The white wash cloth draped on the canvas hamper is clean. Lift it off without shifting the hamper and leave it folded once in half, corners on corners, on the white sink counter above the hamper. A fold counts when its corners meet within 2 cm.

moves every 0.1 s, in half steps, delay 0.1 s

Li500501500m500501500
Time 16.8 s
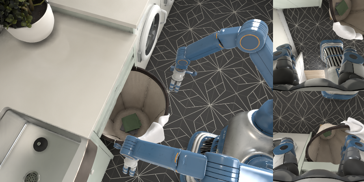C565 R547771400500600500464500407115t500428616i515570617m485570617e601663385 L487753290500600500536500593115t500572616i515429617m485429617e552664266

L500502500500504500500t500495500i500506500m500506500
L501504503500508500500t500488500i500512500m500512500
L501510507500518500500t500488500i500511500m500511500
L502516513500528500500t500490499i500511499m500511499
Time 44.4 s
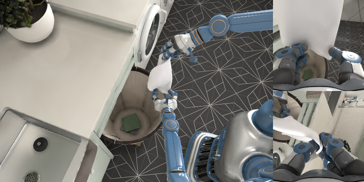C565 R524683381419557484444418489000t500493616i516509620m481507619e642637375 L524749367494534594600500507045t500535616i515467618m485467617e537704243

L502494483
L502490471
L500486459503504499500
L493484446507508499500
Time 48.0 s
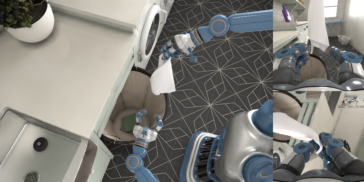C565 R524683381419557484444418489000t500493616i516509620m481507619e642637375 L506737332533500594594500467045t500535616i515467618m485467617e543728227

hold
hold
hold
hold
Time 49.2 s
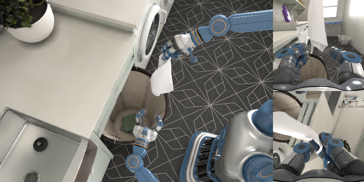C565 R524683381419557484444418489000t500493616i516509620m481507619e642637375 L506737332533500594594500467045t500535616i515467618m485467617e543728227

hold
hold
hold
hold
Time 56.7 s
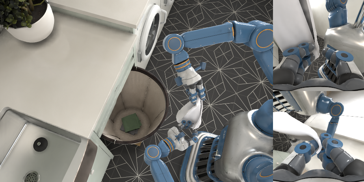C565 R549689337542558430530418450000t500493617i516511621m479504618e603657381 L552742318583517553554500416016t500519614i515482616m485481616e544718222

L515504510t500496499i500503499m500503499e499508502
L511502506t500499500i500500501m500501500e501508498
L505500503t500502501i500499501m500499501e502502496
hold
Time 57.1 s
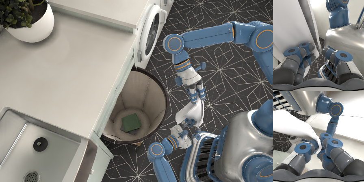C565 R549689337542558430529418450000t500493617i516511621m479504618e603658381 L556743320583517553554500416013t500518614i515482616m485482616e544719223

hold
hold
hold
hold
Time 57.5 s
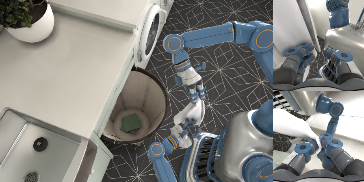C565 R549689336542558430530418450000t500493617i516511621m479504618e603657381 L556743320583517553554500416017t500521616i515481617m485481617e544719223

hold
hold
hold
hold
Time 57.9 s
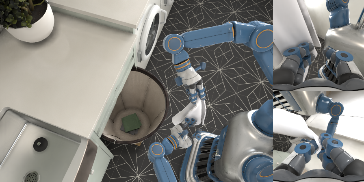C565 R549689336542558430530418450000t500493617i516511621m479504618e603657381 L556743320583517553554500416018t500521616i515481617m485481617e544719223

hold
hold
hold
hold
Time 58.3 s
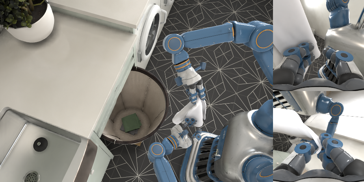C565 R549689336542558430530418450000t500493617i516511621m479504618e603657381 L556743320583517553554500416018t500521616i515481617m485481617e544719223

hold
hold
hold
hold
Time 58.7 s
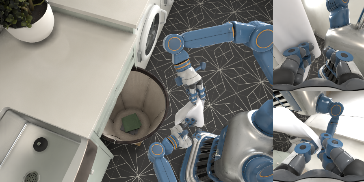C565 R549689336542558430530418450000t500493617i516511621m479504618e603657381 L556743320583517553554500416018t500521616i515481617m485481617e544719223

hold
hold
hold
hold
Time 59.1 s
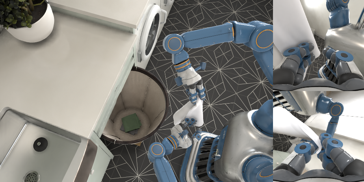C565 R549689336542558430530418450000t500493617i516511621m479504618e603657381 L556743320583517553554500416018t500521616i515481617m485481617e544719223

hold
hold
hold
hold
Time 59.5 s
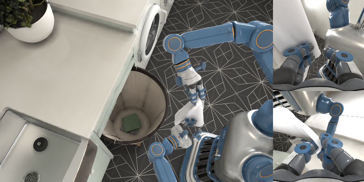C565 R549689336542558430530418450000t500493617i516511621m479504618e603657381 L556743320583517553554500416018t500521616i515481617m485481617e544719223

hold
hold
hold
hold
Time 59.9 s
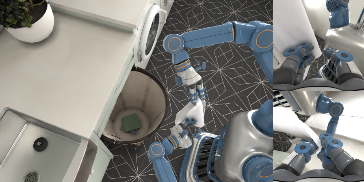C565 R549689336542558430530418450000t500493617i516511621m479504618e603657381 L556743320583517553554500416018t500521616i515481617m485481617e544719223

hold
hold
hold
hold
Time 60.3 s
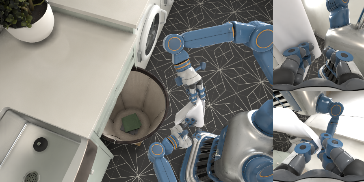C565 R549689336542558430530418450000t500493617i516511621m479504618e603657381 L556743320583517553554500416018t500521616i515481617m485481617e544719223

hold
hold
hold
hold
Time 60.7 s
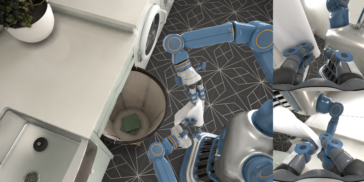C565 R549689336542558430530418450000t500493617i516511621m479504618e603657381 L556743320583517553554500416018t500521616i515481617m485481617e544719223

hold
hold
hold
hold
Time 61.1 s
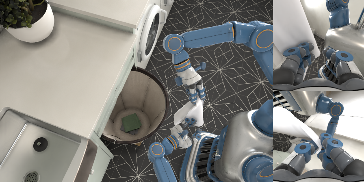C565 R549689336542558430530418450000t500493617i516511621m479504618e603657381 L556743320583517553554500416018t500521616i515481617m485481617e544719223

hold
hold
hold
hold
hold
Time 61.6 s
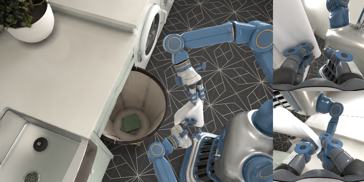C565 R549689336542558430530418450000t500493617i516511621m479504618e603657381 L556743320583517553554500416018t500521616i515481617m485481617e544719223

hold
hold
hold
hold
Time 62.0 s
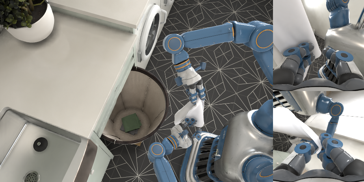C565 R549689336542558430530418450000t500493617i516511621m479504618e603657381 L556743320583517553554500416018t500521616i515481617m485481617e544719223

hold
hold
hold
hold
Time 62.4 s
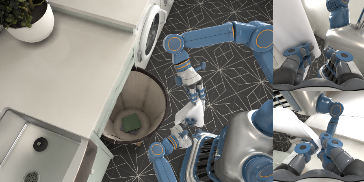C565 R549689336542558430530418450000t500493617i516511621m479504618e603657381 L556743320583517553554500416018t500521616i515481617m485481617e544719223

hold
hold
hold
L497498496t500501500i500498500m500499500
L490498493t500507500i500493500m500493500
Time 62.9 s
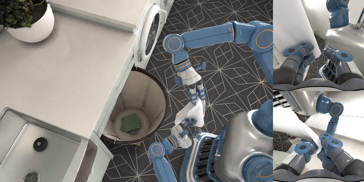C565 R549689336542558430530418450000t500493617i516511621m479504618e603657381 L556743320583517553554500416018t500521616i515481617m485481617e544719223

R499500502500502500500 L483498489t500511500i500489500m500489500
R500500504500506500500 L477498483
R499498506500510500500 L471498478
R498498508500514500500 L464496474
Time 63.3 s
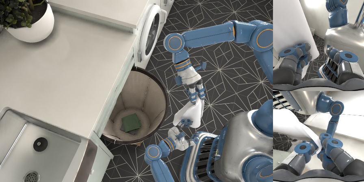C565 R548689337540558429528418449000t500493617i516510621m479504618e604657381 L551742317583517553554500416036t500530616i515472617m485472617e544719222

R496498512500520500500 L456496472500498500500
R496498516500524500500 L449496472
R494498519500528500500 L446496478502496501500e500508504
R491496520498534499500 L446496487503492499500
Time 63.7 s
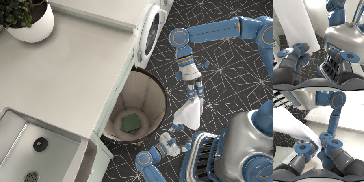C565 R547689340528558423519418446000t500493617i516510621m479504618e609655383 L541741311582517555555500417040t500532616i515470617m485470617e544718222

R492496523500540500500 L444498495501488498500
R493498526500542500500 L442498503501486498500
R490496527499542502500 L441494509504482497500
R488496526499544502500 L440496515505480496500
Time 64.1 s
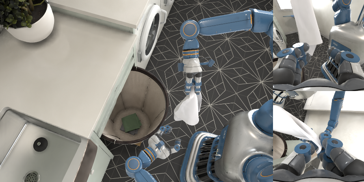C565 R545688345503557418502418443000t500493617i516510620m479504618e619649385 L528741310577515562563501422040t500532616i515470617m485470617e543719225

R490496527500544500500 L440496518502480496500
R492496527500544500500 L443496517502480496500
R490496527500544500500 L446496516504482497500e493516521
R490496527500544500500 L453498515504484497500
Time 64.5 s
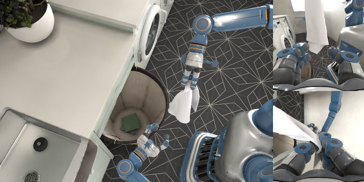C565 R543688351476557421483418446000t500493617i517509620m479505618e630643383 L514740314567511574574500433040t500532616i515470617m485470617e541721230

R490496527500544500500 L462498511501486498500
R491496525500544500500 L470496509501488498500
R493496521500540500500 L480498507503492499500
R491496520502536501500 L488498505
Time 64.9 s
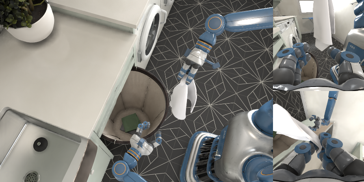C565 R541687357451557434466418455000t500493617i517509620m479505618e640639379 L506740317560509580580500440040t500532616i515470617m485470617e540723234

R492498519502530501500 L495500502500498500500
R494498515500526500500 L500500500
R496498512500522500500
R497498510500516500500
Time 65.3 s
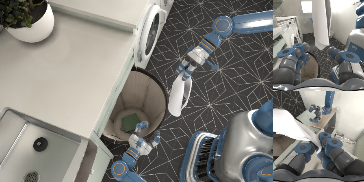C565 R539687361438557446457418463000t500493617i517509620m479505618e646637375 L505740317559509581581500441040t500532616i515470617m485470617e539723235

R499498506500512500500
R498498504500508500500
hold
hold
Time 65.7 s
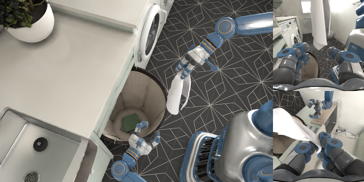C565 R539687362434557451454418467000t500493617i518508620m479505618e648636373 L505740317559509581581500441040t500532616i515470617m485470617e539723235

hold
hold
hold
hold
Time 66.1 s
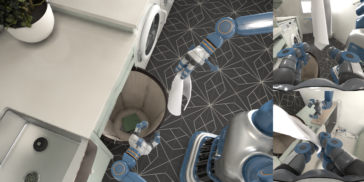C565 R539687362434557451454418467000t500493617i518508620m479505618e648636373 L505740317559509581581500441040t500532616i515470617m485470617e539723235

hold
hold
hold
hold
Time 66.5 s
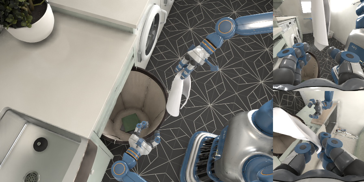C565 R539687362434557451454418467000t500493617i518508620m479505618e648636373 L505740317559509581581500441040t500532616i515470617m485470617e539723235

hold
hold
hold
hold
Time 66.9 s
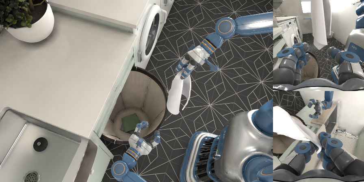C565 R539687362434557451454418467000t500493617i518508620m479505618e648636373 L505740317559509581581500441040t500532616i515470617m485470617e539723235

hold
hold
hold
hold
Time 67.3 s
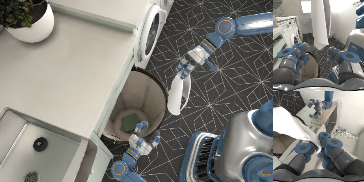C565 R539687362434557451454418467000t500493617i518508620m479505618e648636373 L505740317559509581581500441040t500532616i515470617m485470617e539723235

hold
hold
hold
hold
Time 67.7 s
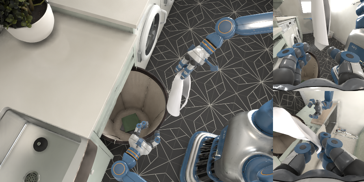C565 R539687362434557451454418467000t500493617i518508620m479505618e648636373 L505740317559509581581500441040t500532616i515470617m485470617e539723235

hold
hold
hold
hold
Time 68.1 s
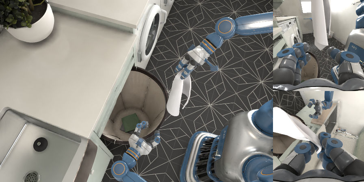C565 R539687362434557451454418467000t500493617i518508620m479505618e648636373 L505740317559509581581500441040t500532616i515470617m485470617e539723235

hold
hold
hold
hold
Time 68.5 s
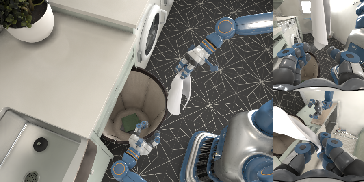C565 R539687362434557451454418467000t500493617i518508620m479505618e648636373 L505740317559509581581500441040t500532616i515470617m485470617e539723235

hold
hold
hold
hold
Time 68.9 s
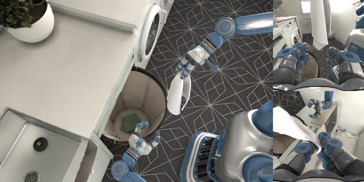C565 R539687362434557451454418467000t500493617i518508620m479505618e648636373 L505740317559509581581500441040t500532616i515470617m485470617e539723235

hold
hold
hold
hold
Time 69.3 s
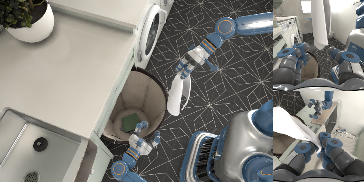C565 R539687362434557451454418467000t500493617i518508620m479505618e648636373 L505740317559509581581500441040t500532616i515470617m485470617e539723235

hold
hold
hold
hold
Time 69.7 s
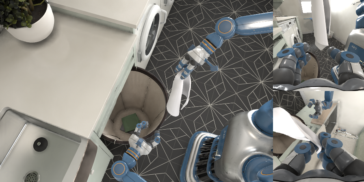C565 R539687362434557451454418467000t500493617i518508620m479505618e648636373 L505740317559509581581500441040t500532616i515470617m485470617e539723235

hold
hold
hold
hold
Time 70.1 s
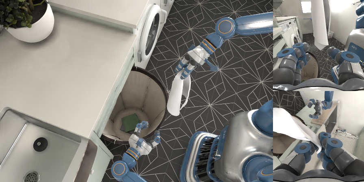C565 R539687362434557451454418467000t500493617i518508620m479505618e648636373 L505740317559509581581500441040t500532616i515470617m485470617e539723235

hold
hold
hold
hold
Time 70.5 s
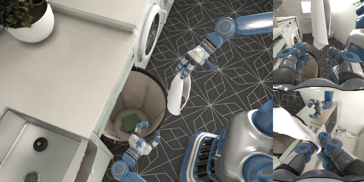C565 R539687362434557451454418467000t500493617i518508620m479505618e648636373 L505740317559509581581500441040t500532616i515470617m485470617e539723235

hold
hold
hold
hold
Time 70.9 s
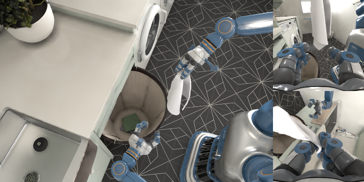C565 R539687362434557451454418467000t500493617i518508620m479505618e648636373 L505740317559509581581500441040t500532616i515470617m485470617e539723235

hold
hold
hold
hold
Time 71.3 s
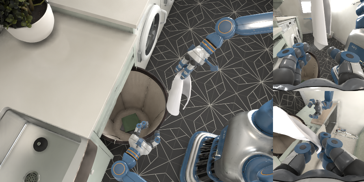C565 R539687362434557451454418467000t500493617i518508620m479505618e648636373 L505740317559509581581500441040t500532616i515470617m485470617e539723235

hold
hold
hold
hold
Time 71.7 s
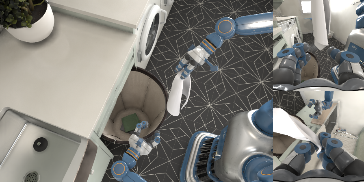C565 R539687362434557451454418467000t500493617i518508620m479505618e648636373 L505740317559509581581500441040t500532616i515470617m485470617e539723235

hold
hold
hold
hold
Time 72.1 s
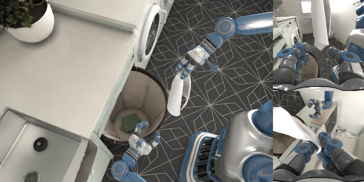C565 R539687362434557451454418467000t500493617i518508620m479505618e648636373 L505740317559509581581500441040t500532616i515470617m485470617e539723235

hold
L512492504499494502500t500497500i500504500m500504500
L523484512498488504500t500495500i500505500m500505500
L537470520495482504500t500495500i500505500m500505500
L551462528495474504500t500495500i500505500m500505500
